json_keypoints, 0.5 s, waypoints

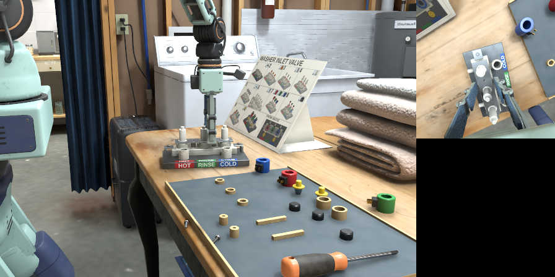R 493 301 834, 0 -1 -100, -19 -98 1, 46. Camera 160 -765 1112, 28 93 -25, 96 -29 0
{"arm": {"points": [493.2, 302.1, 954.4, 499.6, 333.7, 834.3, 487.4, 269.1, 834.6]}}

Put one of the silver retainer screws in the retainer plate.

{"arm": {"points": [483.9, 282.7, 1009.0, 490.4, 314.2, 888.8, 478.1, 249.6, 889.2]}}
